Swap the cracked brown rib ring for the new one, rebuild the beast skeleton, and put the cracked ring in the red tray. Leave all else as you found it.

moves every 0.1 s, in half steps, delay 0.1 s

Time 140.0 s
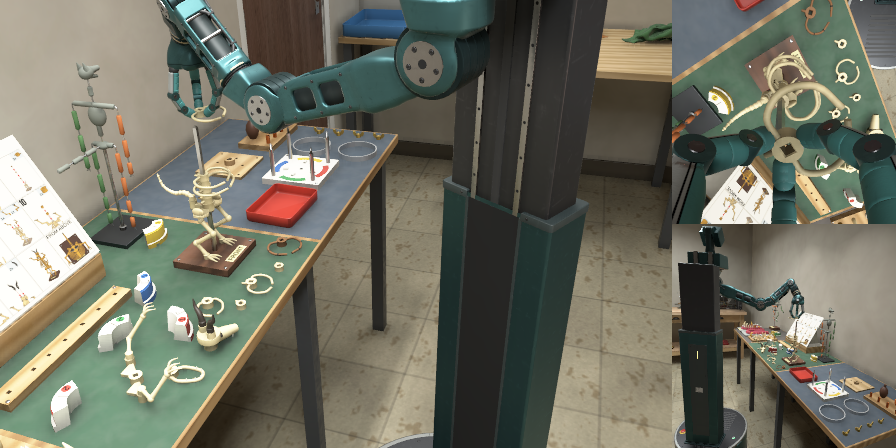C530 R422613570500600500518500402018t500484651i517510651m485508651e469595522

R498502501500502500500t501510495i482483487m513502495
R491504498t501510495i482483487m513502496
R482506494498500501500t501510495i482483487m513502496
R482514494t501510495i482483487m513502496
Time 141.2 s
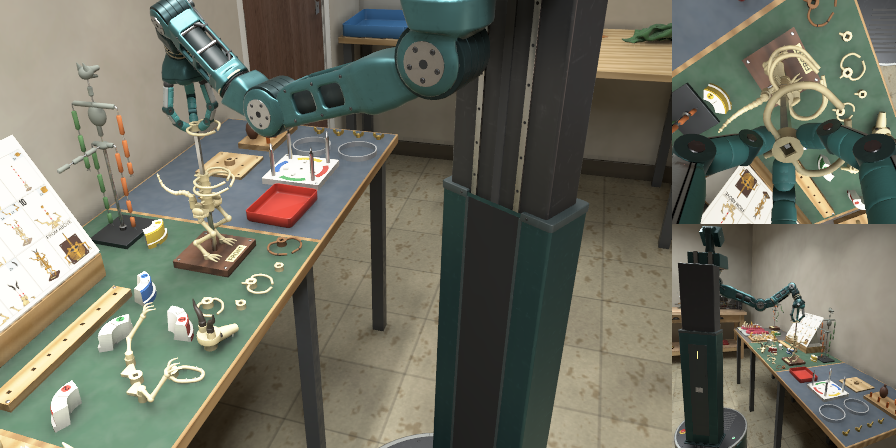C530 R419623569501600498517498402018t500484651i517510651m485508651e469598520

R500554500t501510495i482483487m513502495
R500554500t501510495i482483487m513502495
R500554500t501510495i482483487m513502495
R500554500t501510495i482483487m513502496
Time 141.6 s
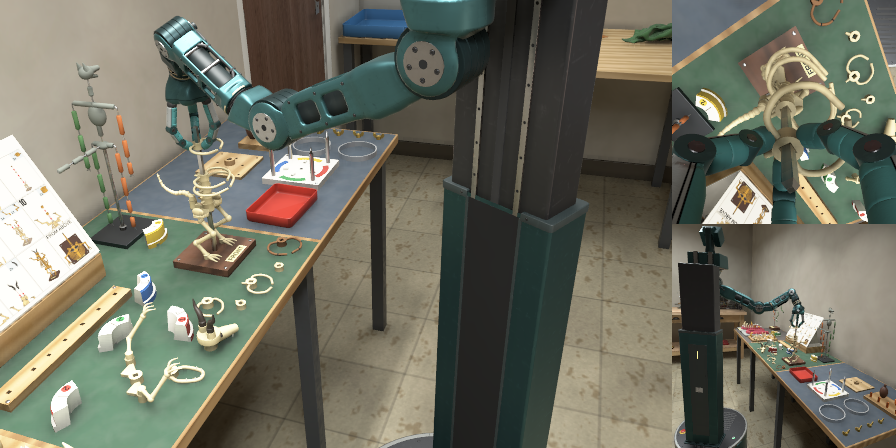C530 R419634569501600498517498402018t500484651i517510651m486508651e471603518

R500552500t501510495i482483487m513502496
R500544500t501510495i482483487m513502496
R500532500t501507497i487489492m508499497
R500516500t500502499i496496498m503500499
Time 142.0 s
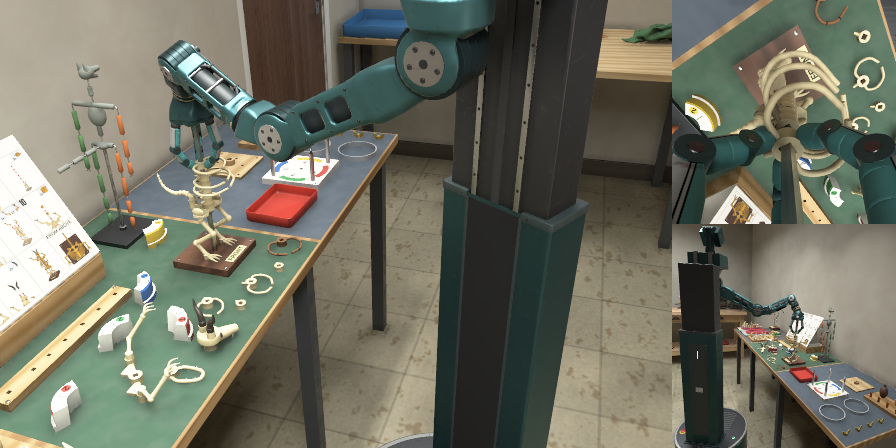C530 R419644569501600498517498402019t500484651i517510651m485508651e473607517

Rt500499500i501500500m499500500
Rt500499500m499501500
Rt500498500i501500500m498501500
Rt500497500i501501500m498501500
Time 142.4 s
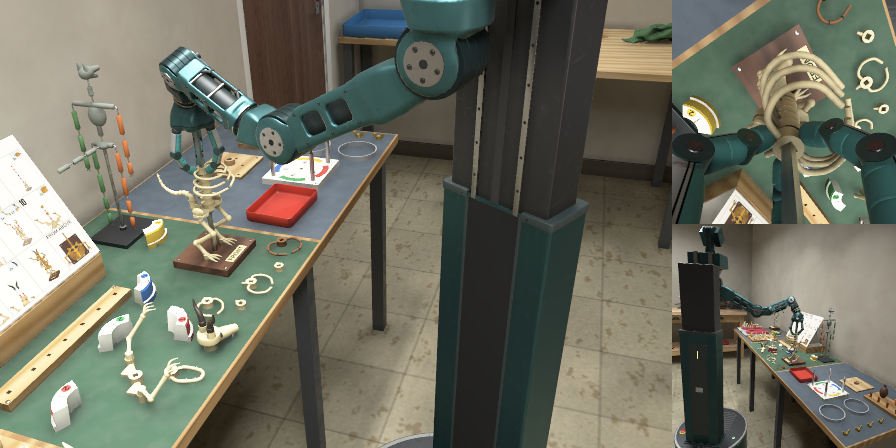C530 R419645569501600498517498402022t500483651i519511652m484509651e473607517

Rt500493500i504502499m495503500
Rt500492501i504503500m495503501
Ri503502500m495503501
Ri501500501
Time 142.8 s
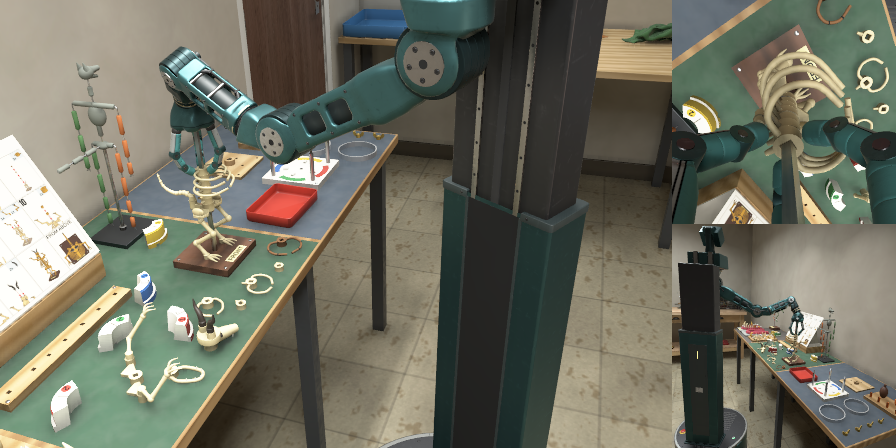C530 R419645569501600498517498402035t500474652i523514652m479512652e473607517

hold
hold
R502488499
R502474499
R500456500
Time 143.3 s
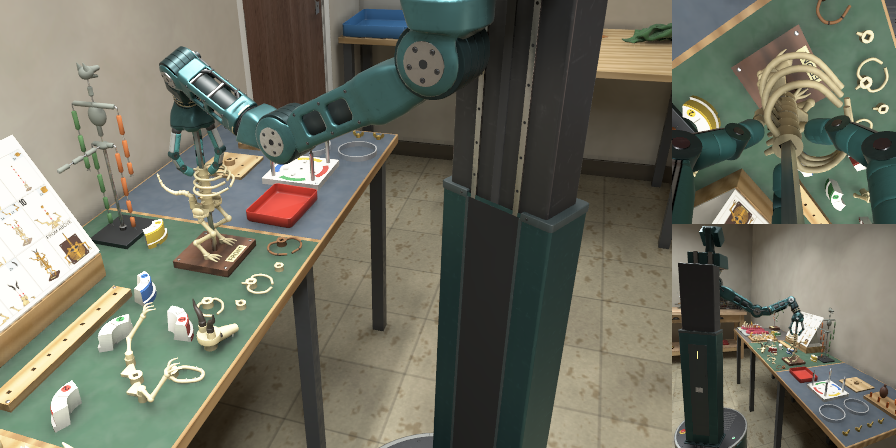C530 R419644569501600498517498402036t500474652i523513653m477513652e473607517

R499444498
R500438500
R500438500
R500438500
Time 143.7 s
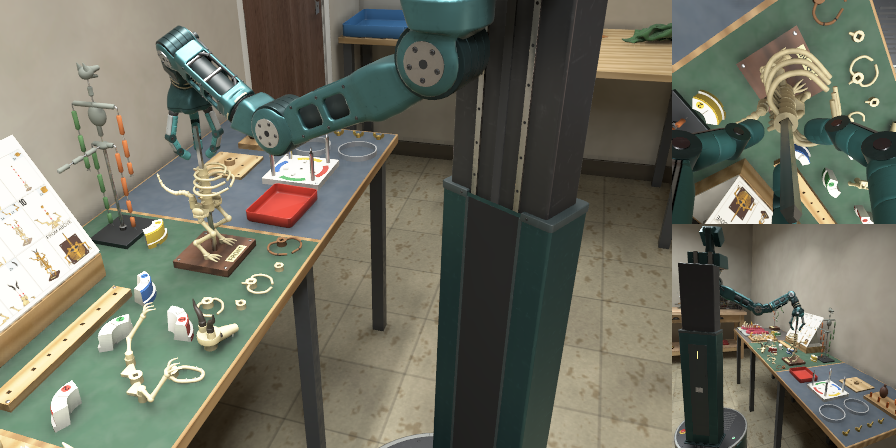C530 R419632569500600498517498402036t500474652i523513653m477513652e470601519

R500438500
R500438500
R505442497
R529460486500498500500
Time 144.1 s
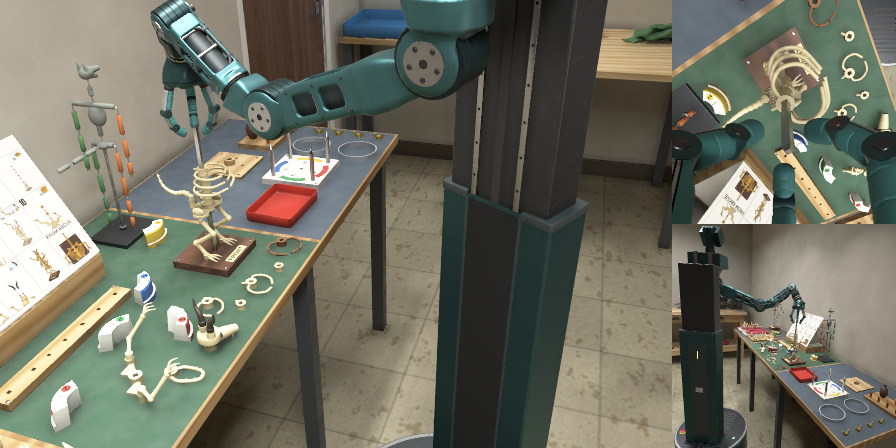C530 R419619569501600498517498402036t500474652i523513653m477513652e468595521

R553484473502496499500
R564526460502494499500
R559560451500494500500
R551582449500494500500
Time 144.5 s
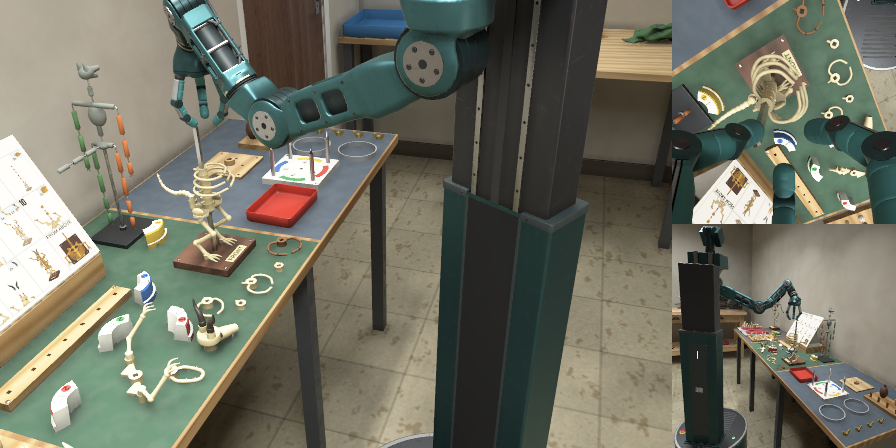C530 R429619563500600500520500402036t500474652i523513653m477513652e474608517

R540588450500492500500
R535592451500492500500
R531592454500492500500
R530594457500494500500
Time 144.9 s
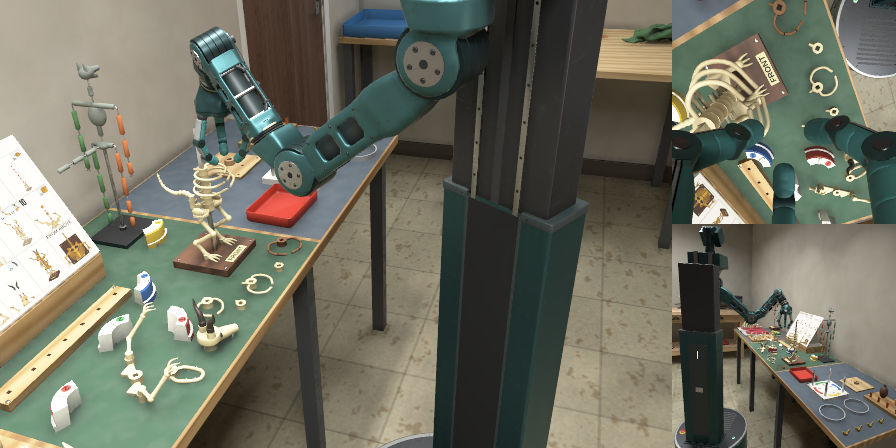C530 R438640552499600500526501403036t500474652i523513653m477513652e484626507

R526594458500494500500
R523596461500492500500
R517598464500492500500
R512602468500490500500
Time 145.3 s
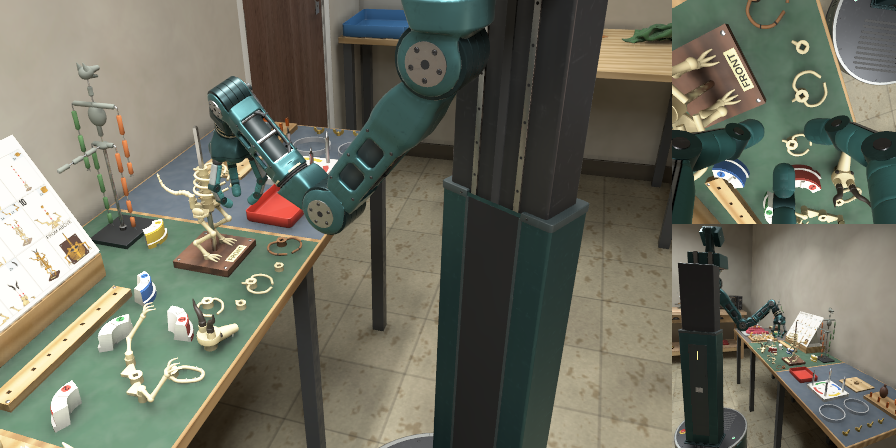C530 R443658544499600500531501405036t500474652i523513653m477513652e497638497

R505602472500490500500
R503596479500492500500
R500584484500494500500
R499562488500494500500
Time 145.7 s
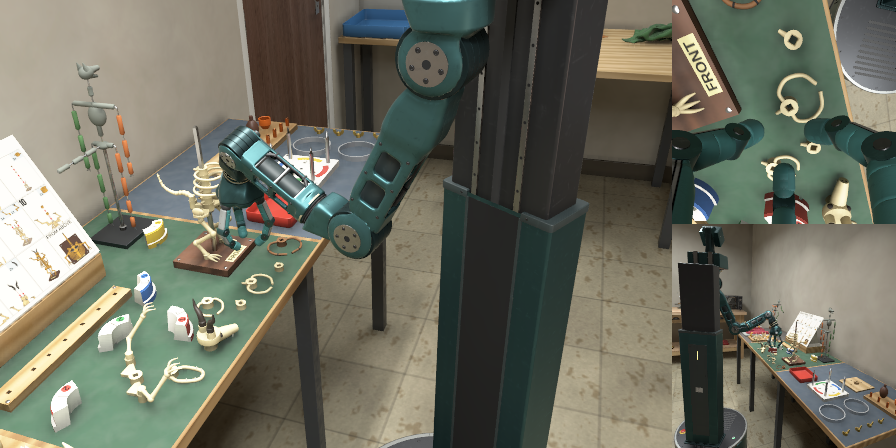C530 R444678539500600500536500407036t500474652i523513653m477513652e505643491

R498538492
R499518496500498500500
hold
hold
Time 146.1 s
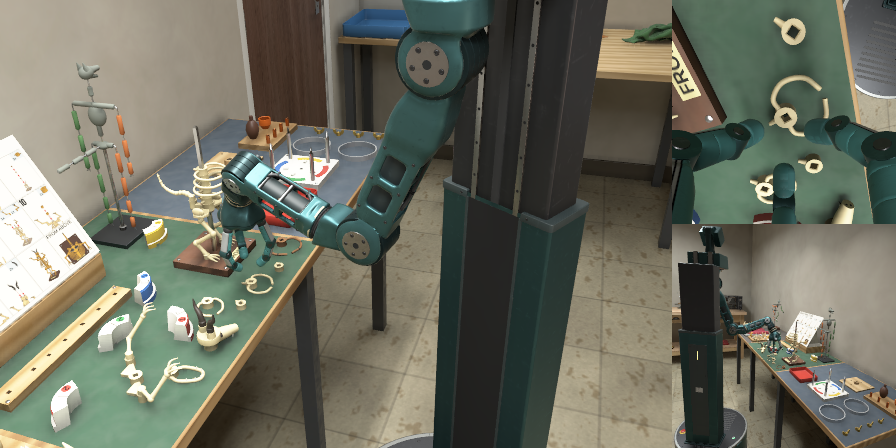C530 R443686538500600500539500408036t500474652i523513653m477513652e506643490

hold
R501512502
R502526501
R502544499
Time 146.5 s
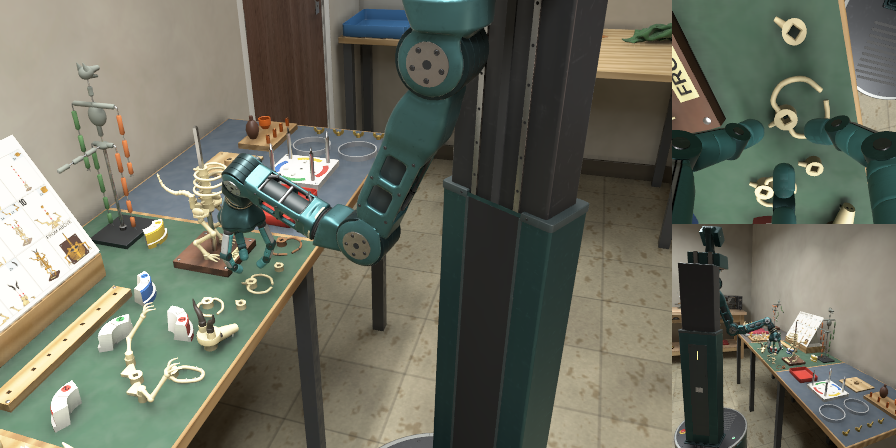C530 R444688538500600500539500408036t500474652i523513653m477513652e507643489

R502556499
R500552500
R500536500
R500518500
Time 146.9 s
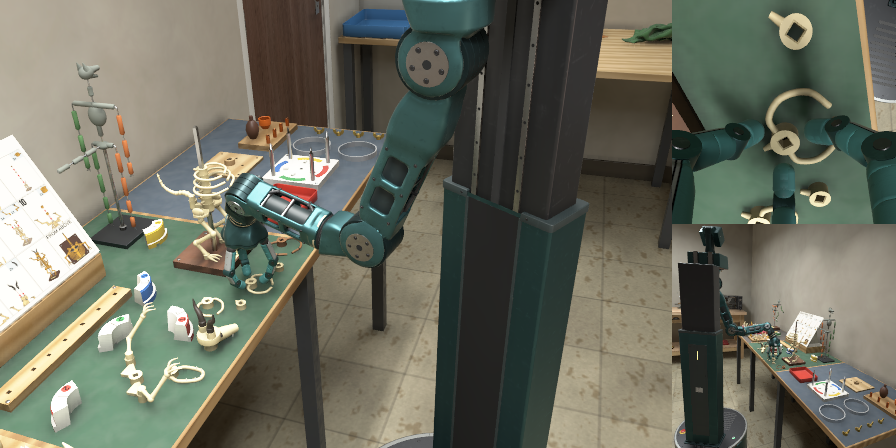C530 R444698538500600500539500408036t500474652i523513653m477513652e508644489

hold
hold
Rt500502501i497499500m501499501
Rt500504500i495497500m503498500
Rt500505500m504498500
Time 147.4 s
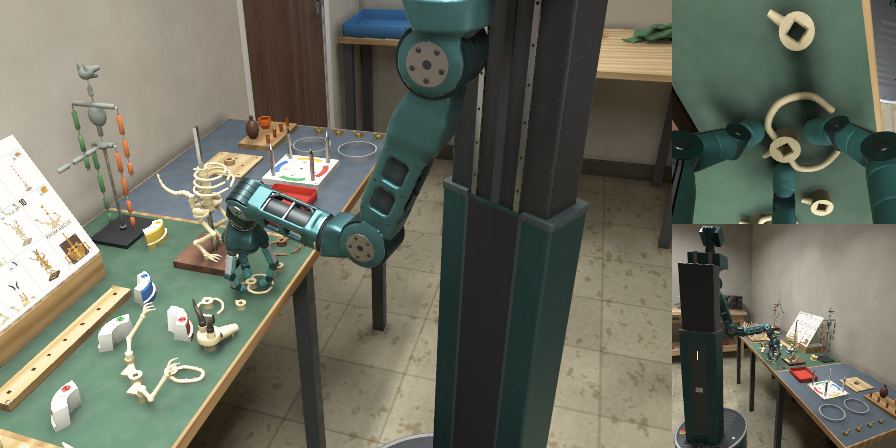C530 R444699538500600500539500408031t500476653i520512653m479512652e508644489

Rt500505500i495497500m504497500
Rt500505500i495497500m504498500
Rt500505500i495497500m504498500
Rt500501499i498499499m502499499
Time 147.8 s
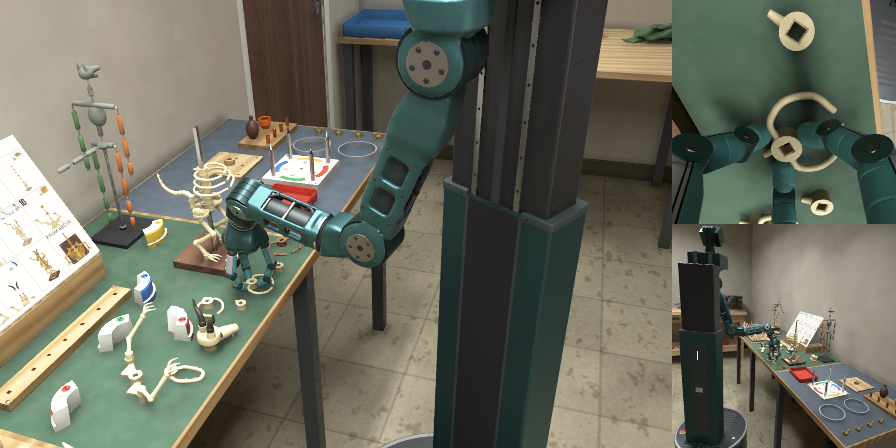C530 R444699538500600500539500408024t500480653i518510654m482510653e508644489

Rt500506497i491495495m508495496
Rt500512494i484491491m515491492
Rt500515493i480488488m518490490
hold
Rt500511494
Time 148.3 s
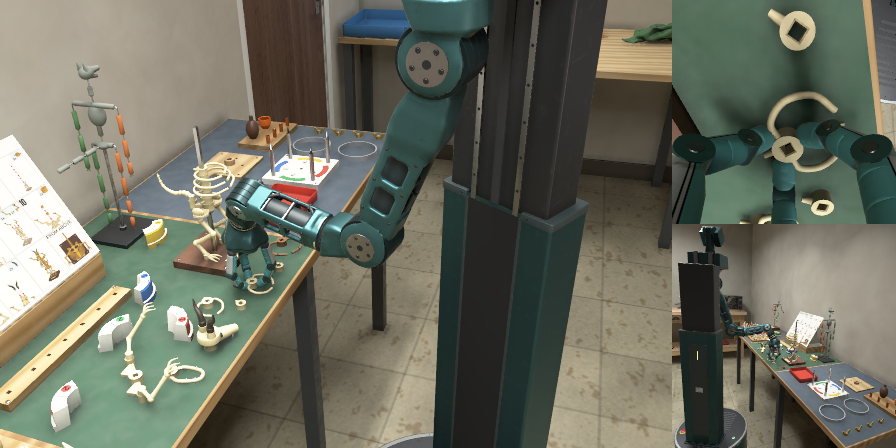C530 R444699538500600500539500408018t500484651i517510653m486508651e508644489

Rt500511495
Rm515492492
Rm515492491
R500498500m515493492
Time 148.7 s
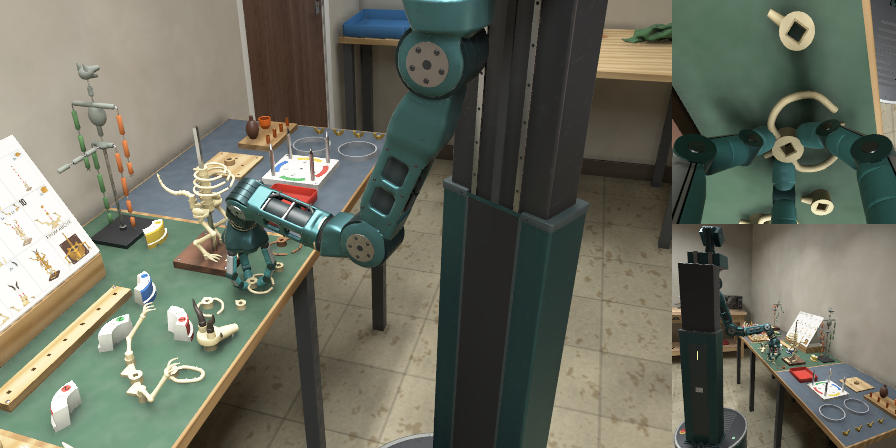C530 R444699538500600500539500408018t500484651i517510653m486508651e508644489

R500486500m515493492
R500468500m515493492
R499438504t500510495m515493492
R498412507500504500500m515494492
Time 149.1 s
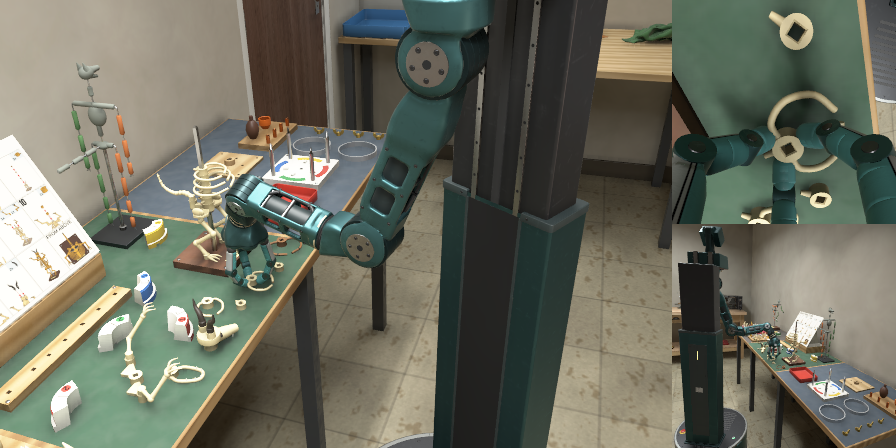C530 R444694538500600500539500408018t500484651i517510653m486508651e508644489

R499396511500506500500m516494492
R497390513500506500500m516494492
R493386519500508500500m516494492
R488386524500508500500i479488488m516494492
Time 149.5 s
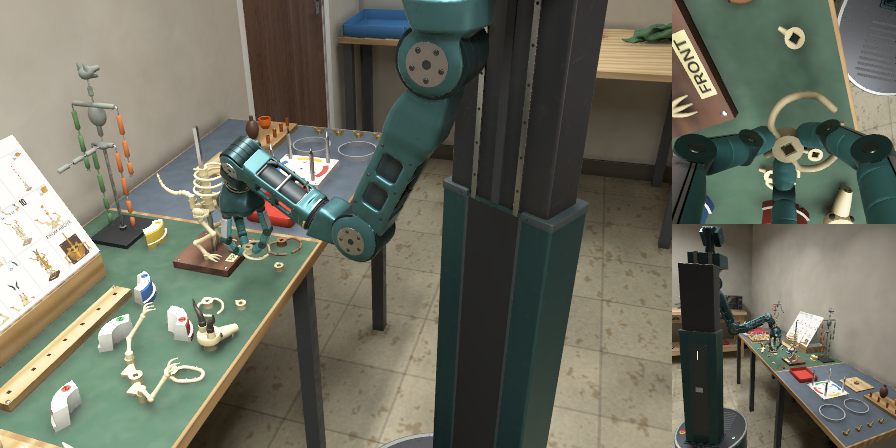C530 R443672540499600501535501406018t500484651i517510653m486508651e501640494

R483388529500508500500m516495492
R480392532499508498500t501510495m516495492
R474394536499508498500t501510495i479488487m516495492
R471394539499508498500t501510495m516495492
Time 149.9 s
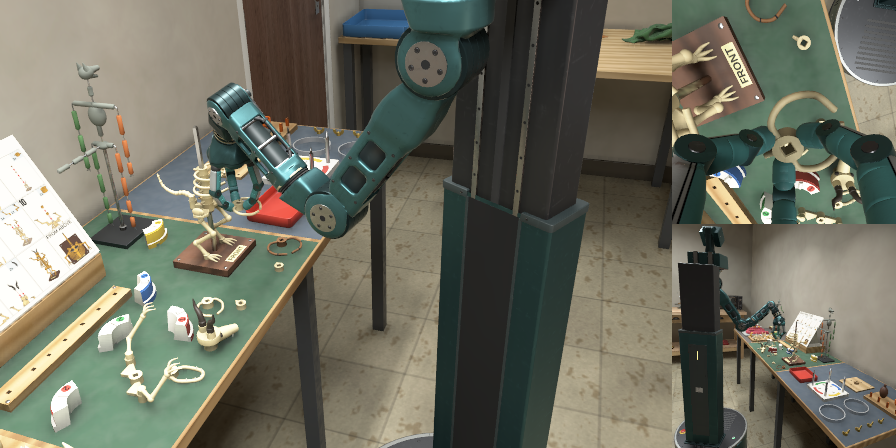C530 R440649546499600501529501404018t500484651i517510653m486508651e488630503

R470396541500508500500t501510495m516495492
R466398544500508500500t501510495m516496492
R463402547500508500500t501510495m516496492
R457408549500508500500t501510495m516496492
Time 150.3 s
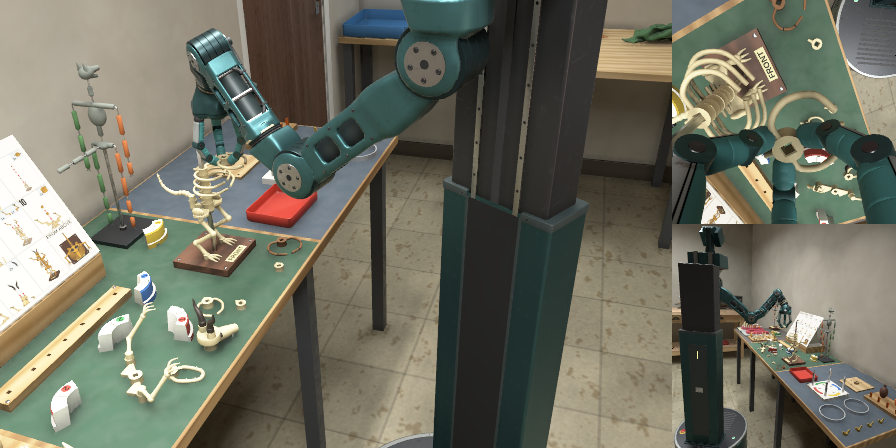C530 R433627555500600501524501403018t500484651i517510653m486508651e475613513

R448426553500508500500t501510495m516496492
R442448555500508500500t501510495m516496492
R454474545500506500500t501510495m516496492
R468494529t501510495m516497492
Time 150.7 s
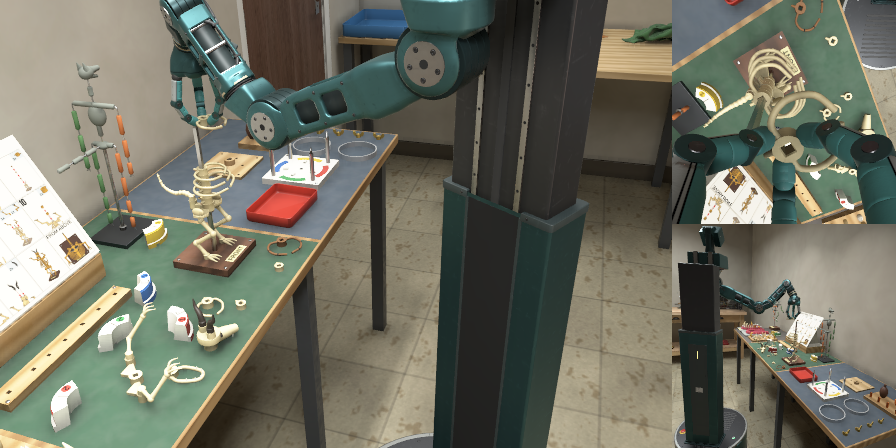C530 R422613566501600500518500402018t500484651i517510653m486508651e467595520

R485504514501502502500t501510496m516497493
R495502503t501510496m516497493
Rt501509496m516497493
Rt501510495m516497493
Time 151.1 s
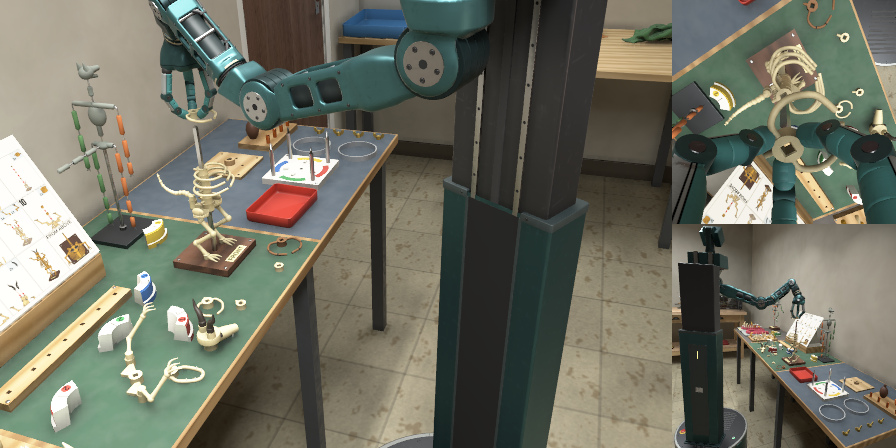C530 R419613569500600500517500401018t500484651i517510653m486508651e467593521

R500502500t501510495m516497493
R498504501501498496500t501509495m516498493
R498510501500498494500t501509495i478487486m516498492
R498516499500496494500t501509495m516498492
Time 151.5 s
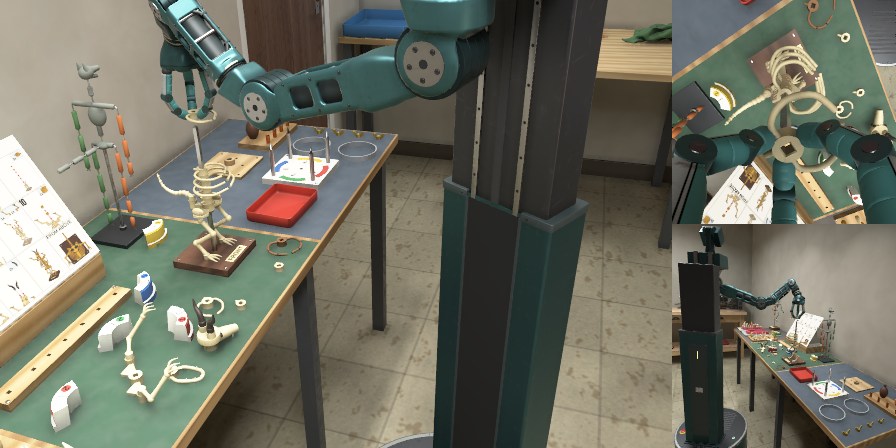C530 R419614569502600500518500402018t500484651i517510652m486508651e467592520

R498524501500496494500t501509496m516498493
R498524501501498496500t501509496m516498494
R500524500t501509496m516498493
R499532498t501509496m516498493
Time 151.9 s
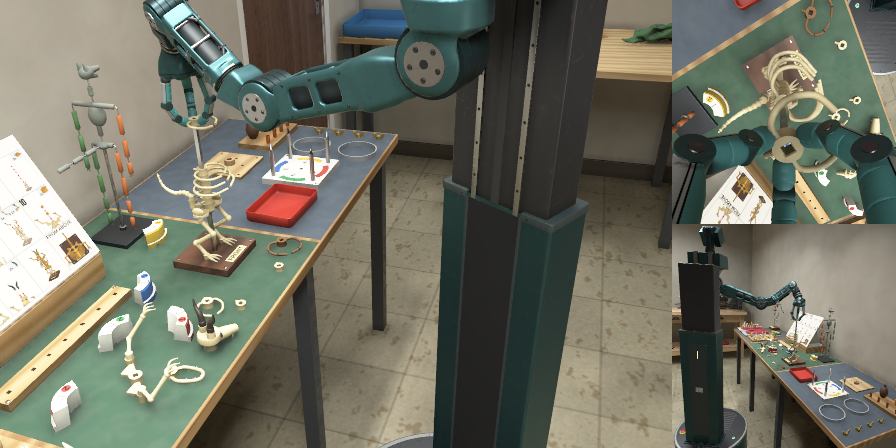C530 R419619569505600500519499402018t500484651i517510652m485508651e467594520

R500546500t501509496m516499493
R500556500t501509496m516499493
R500560500t501509496m516499493
R500562500t501509496m516499493
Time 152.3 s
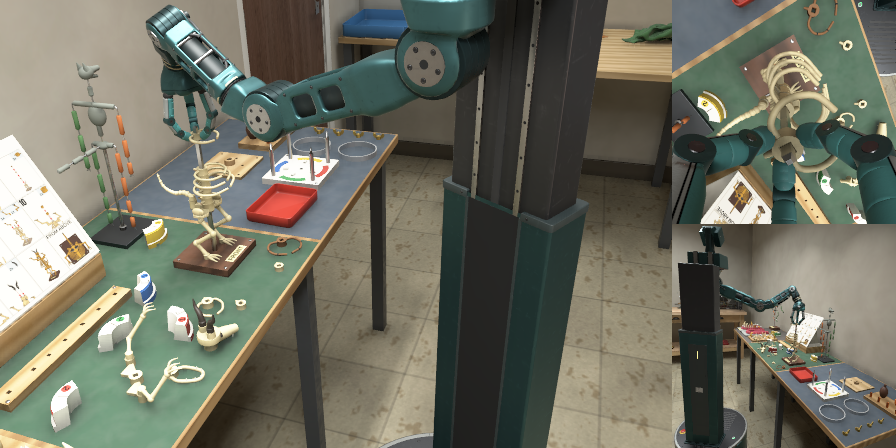C530 R419630569505600500519499402018t500484651i517510652m485508651e469600518

R500560500t501509496m516499493
R500550500t501509496m515499494
R500538500t501506497i483490490m511498495
R500522500t500502499i494496497m504500499
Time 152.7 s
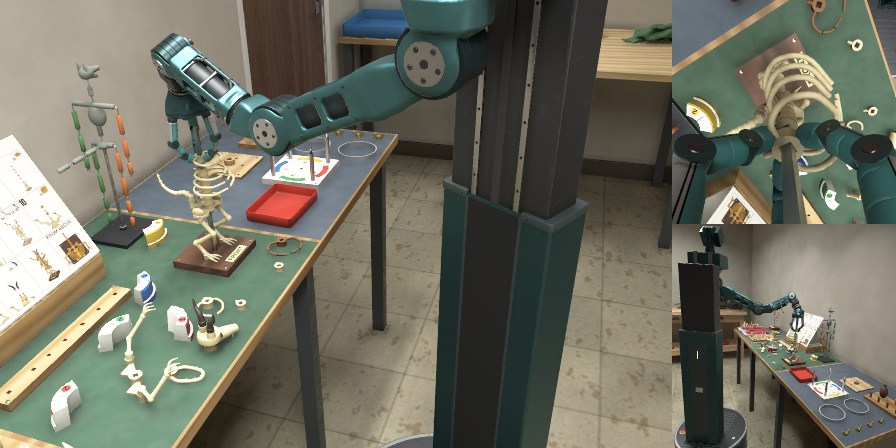C530 R419640569505600500519499402019t500484651i517510652m485508651e471604517

Rt500499500i501500500m499500500
Rt500499500
Rt500498500i501500500m499501500
Rt500498500i501501500m498501500
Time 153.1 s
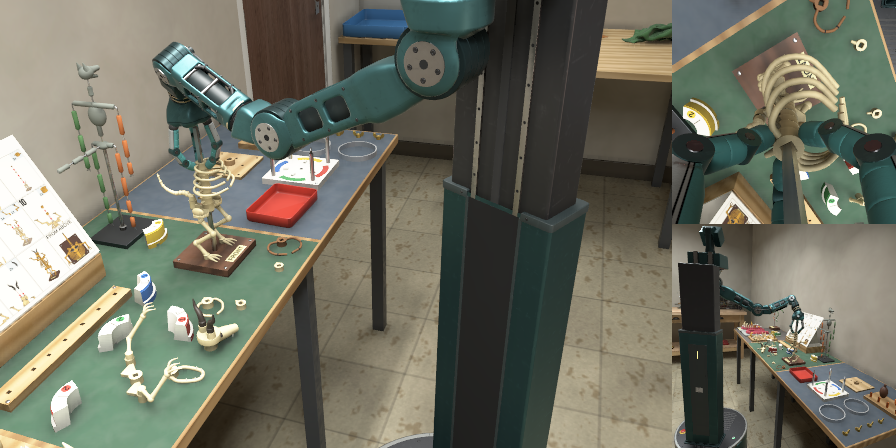C530 R419642569505600500519499402022t500482651i519511653m484509651e471605517

Rt500493500i504502499m494503500
Rt500493500i504502499m493504500
Rt500494501m495503501
Ri501501500
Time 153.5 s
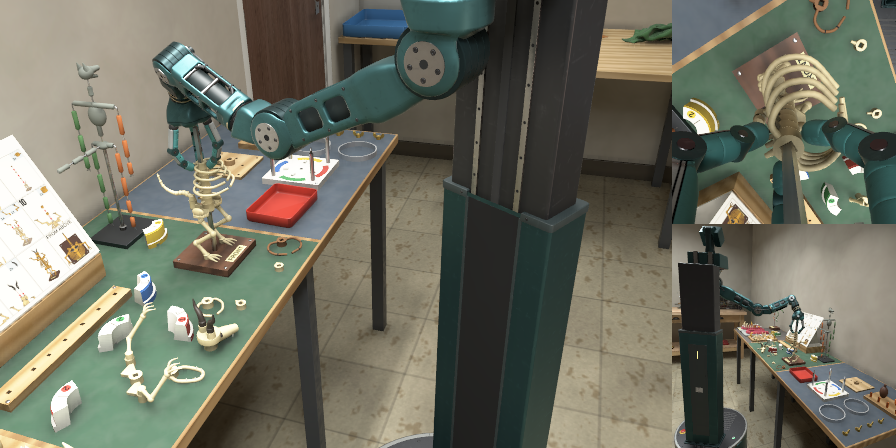C530 R419642569505600500519499402035t500475652i523513652m478513652e471605517

hold
hold
R500484500
R500468500
R500448500
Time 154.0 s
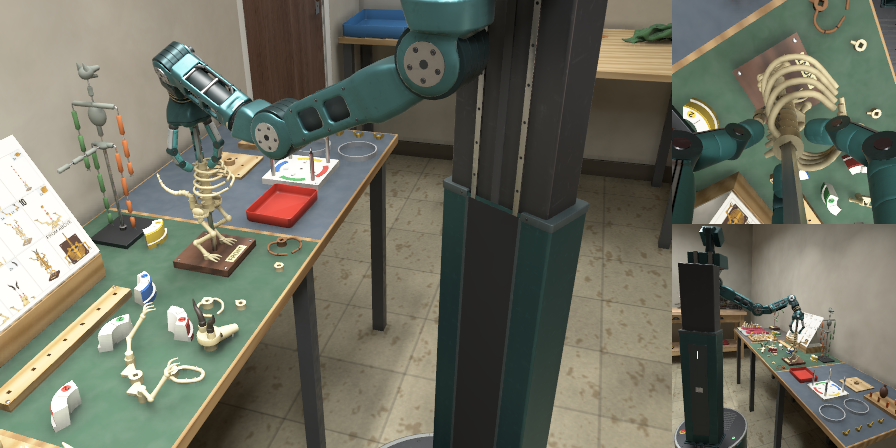C530 R419640569505600500519499402037t500474652i523513652m477513652e470604517

R502436499
R500428500
R500428500
R499430498
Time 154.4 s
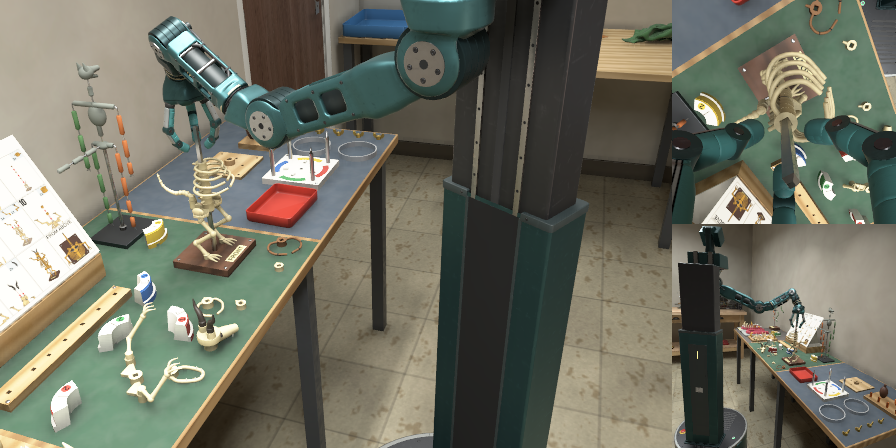C530 R419625570505600501519500402037t500474652i523513652m477513652e468597519

R502432493502502499500
R515442465507514502500
R528462434512530507500
R532508411516542512500
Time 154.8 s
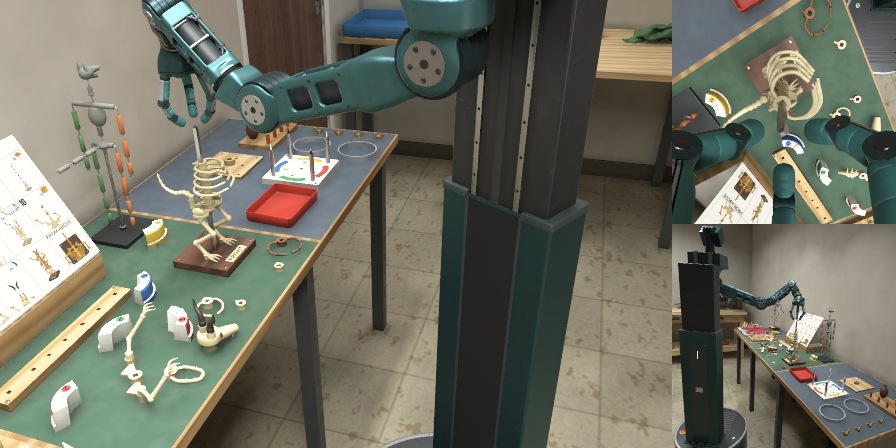C530 R421613563503600505509505401037t500474652i523513652m477513652e466597515

R530556405518546514500
R520592412516546514500
R509608427512544515500
R500616438508544514500
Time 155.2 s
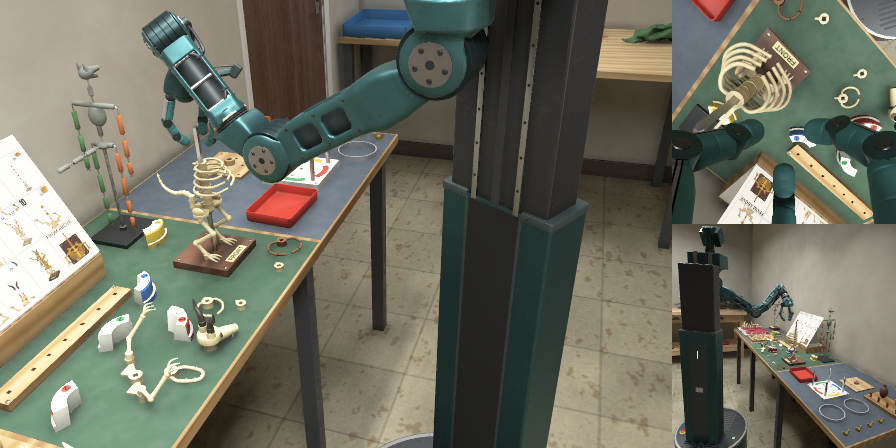C530 R425626547495599516480515403037t500474652i523513652m477513652e471617500

R494618448508544514500
R488620454507544517500
R480620464505548519500
R470620479501556520500
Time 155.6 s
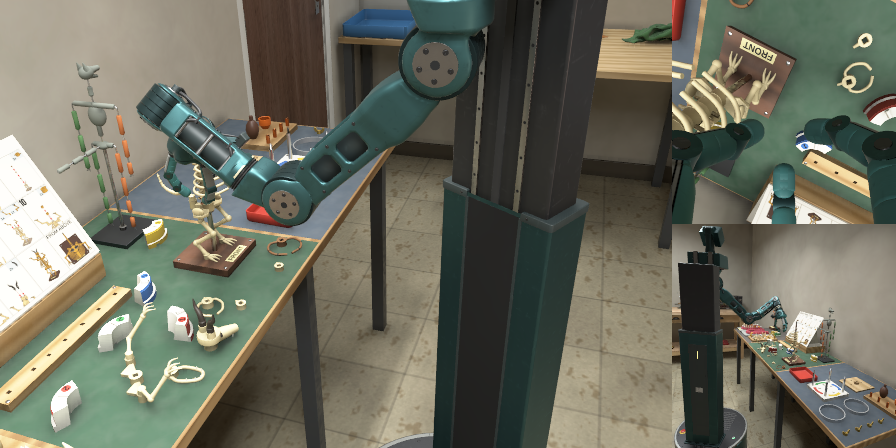C530 R423654536490596525444515418037t500474652i523513652m477513652e477626491

R465618495497562521500
R466602503492570523500
R472582503487576522500
R482558496487578520500
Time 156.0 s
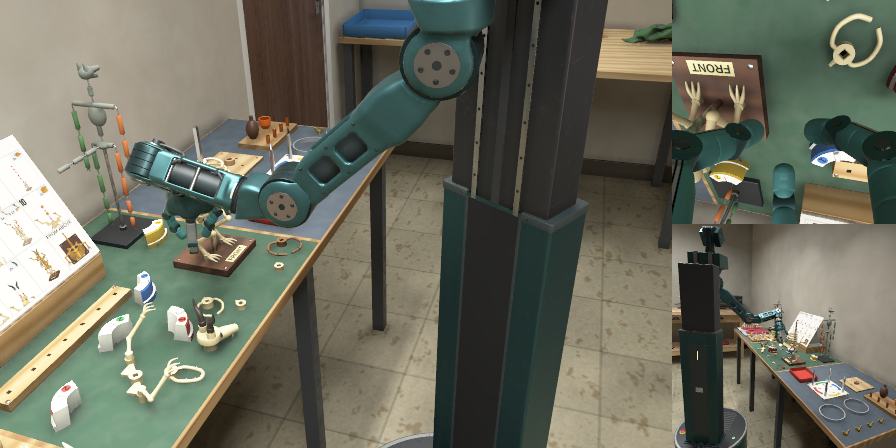C530 R416675535488596526411501454037t500474652i523513652m477513652e471619493

R494542491487578520500
R499530488487578520500
R503522487486578518500
R505516488486578518500
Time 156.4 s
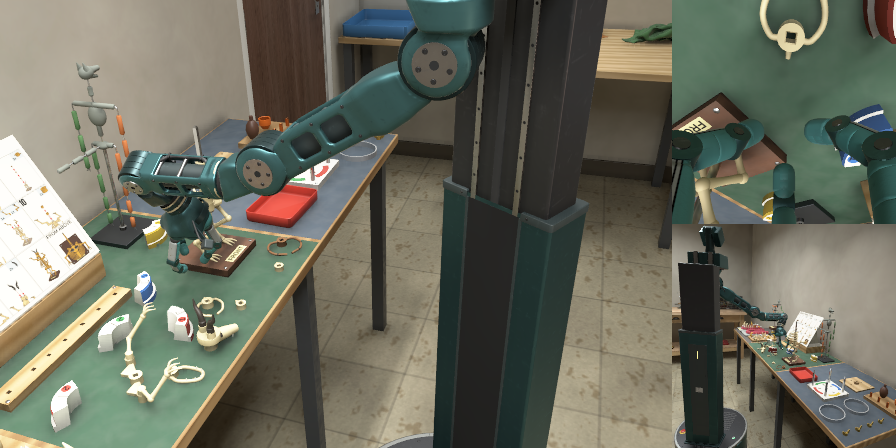C530 R415683533488596524401486510037t500474652i523513652m477513652e465609499

R505512488484578517500
R506508490483578515500
R506504492485578512500
R509504494484578510500
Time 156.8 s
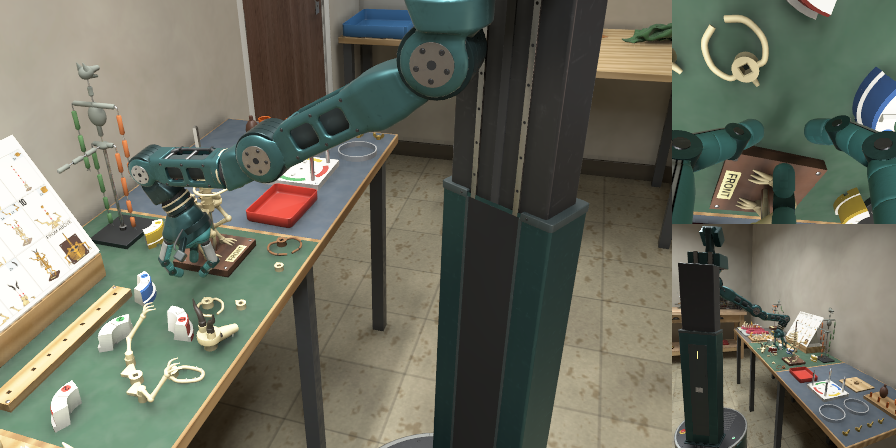C530 R416684531490597520420480557037t500474652i523513652m477513652e467610504

R509500494484578510500
R511498493486578510500
R511498493486578508500
R511498493486580508500
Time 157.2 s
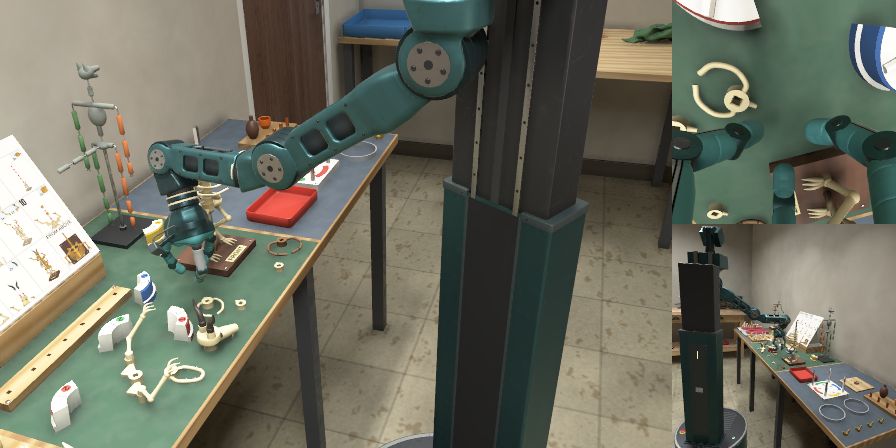C530 R418684529493599515465484592037t500474652i523513652m477513652e475618506

R511498493488580507500
R511500495489580505500
R511498493489578505500
R509498494491580505500
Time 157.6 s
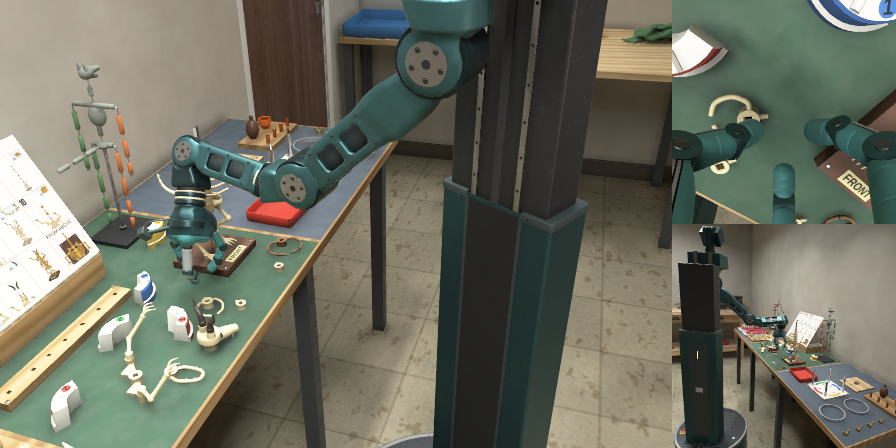C530 R420684528495599509522492597037t500474652i523513652m477513652e484627505

R508500492490580503500
R508502490490580503500
R507504488492580502500
R507504486494580502500
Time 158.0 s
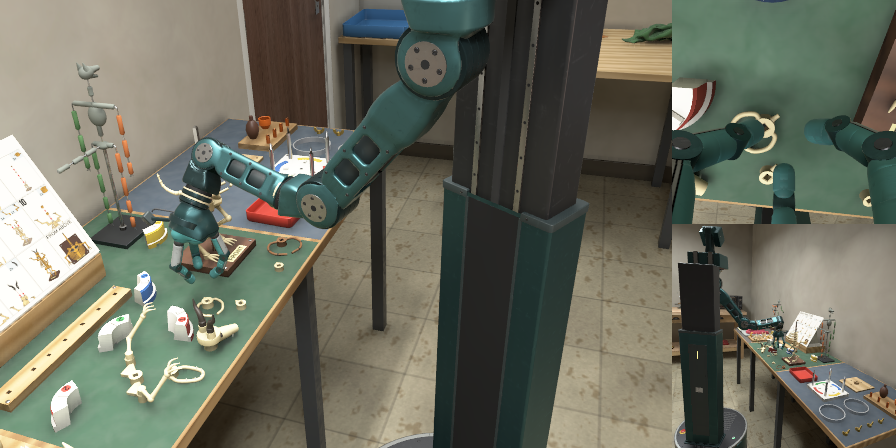C530 R422684526497600505572499569037t500474652i523513652m477513652e492634500

R505504486494580500500
R505504486494576500500
R505504486496572499500
R503504489498554499500
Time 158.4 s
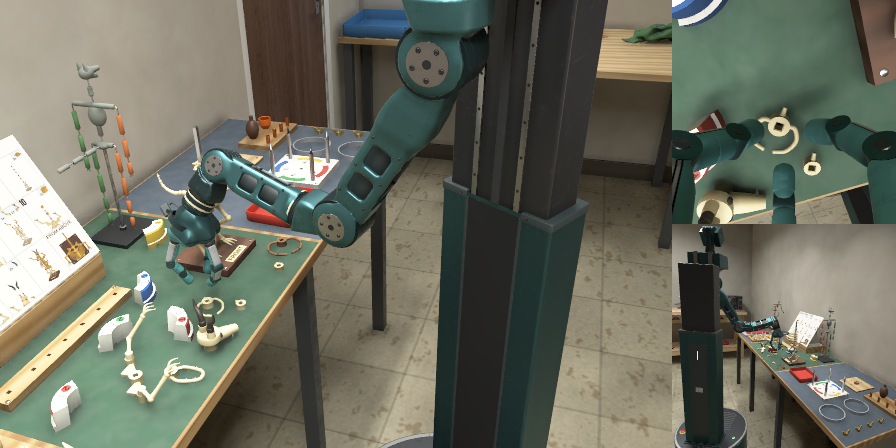C530 R422685523499600501598501520037t500474652i523513652m477513652e498639494

R500502494498536499500
hold
R502500499500506500500
R502500499
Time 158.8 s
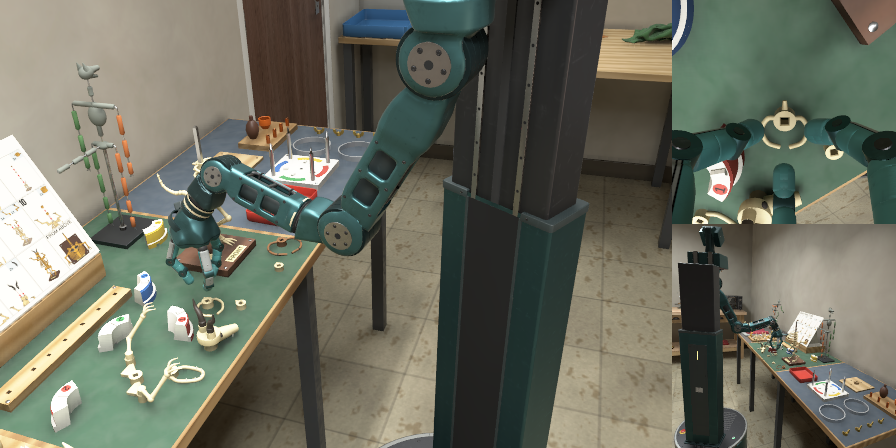C530 R423685522500600500600500497037t500474652i523513652m477513652e499640492

hold
R499502498
R500514500
R500528500500498500500
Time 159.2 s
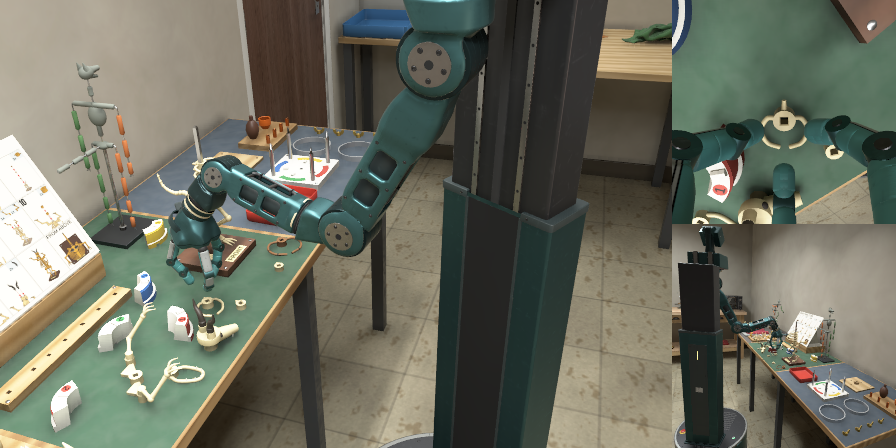C530 R423687522500600500600500497037t500474652i523513652m477513652e499640492

R502544499
R502554499
R502550499
R500538500500500500500
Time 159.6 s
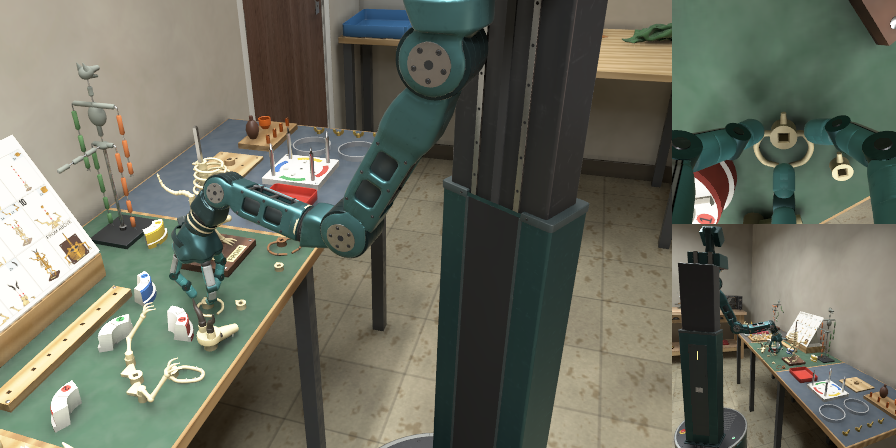C530 R423697522500600500600500497037t500474652i523513652m477513652e500640491

R500520500
hold
hold
Rt500503500i498499500m502499500
Rt500505500i496498500m504498500
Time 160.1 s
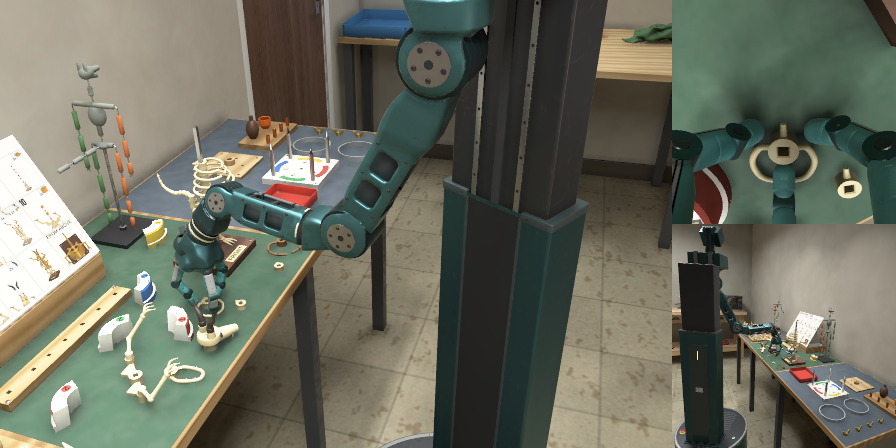C530 R423699522500600500600500497034t500475652i522513652m478513652e500640491

Rt500505500m504498500
Rt500505500i496498500m504498500
Rt500505500i496498500m504498500
Rt500505500i496498500m504498500
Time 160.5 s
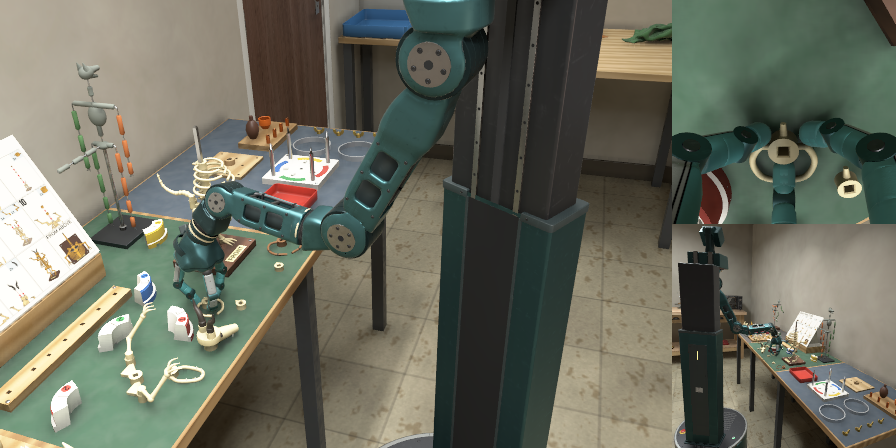C530 R423699522500600500600500497025t500481652i519511652m482511653e500640491

Rt500502500i496498500m502499500
Rt500502499i497498499m504498498
Rt500508496i491495495m511494494
Rt500514493i484491491m518490490
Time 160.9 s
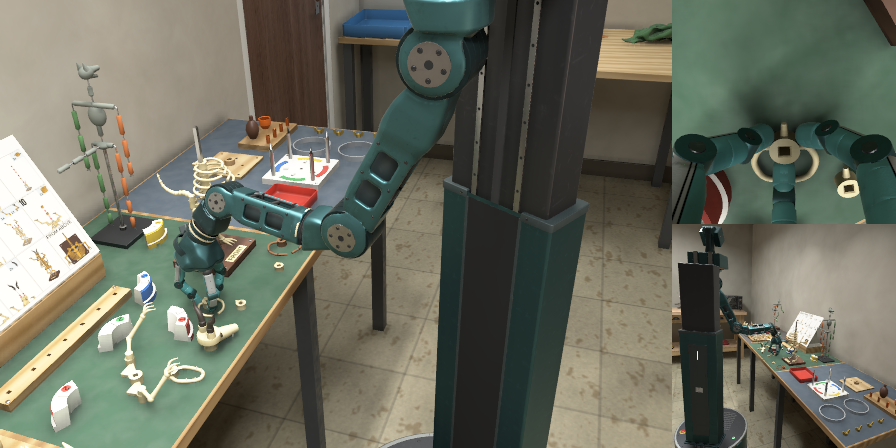C530 R423699522500600500600500497021t500483652i516509652m483510652e500640491

Rt500515493i483490490m520489489
hold
hold
R500486500m520488488
R500468500i485492491
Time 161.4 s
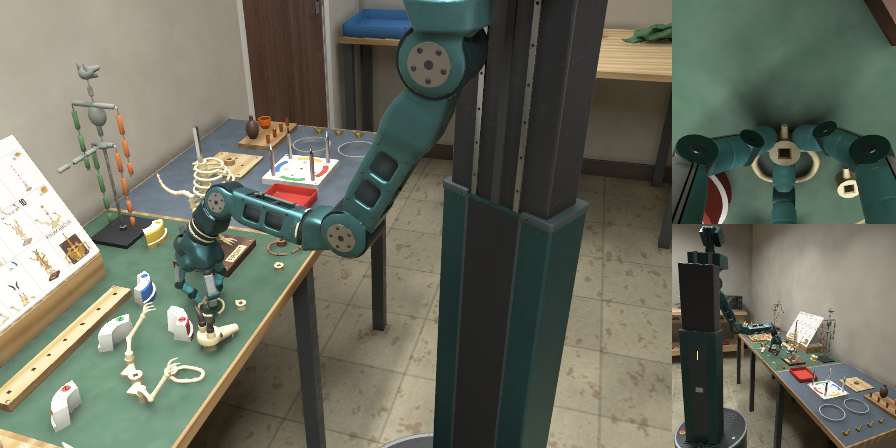C530 R423699522500600500600500497018t500485652i514508651m483510652e500640491

R498442507500496500500
R496422516500492500500
R492406525500488500500
R492402531499484498500
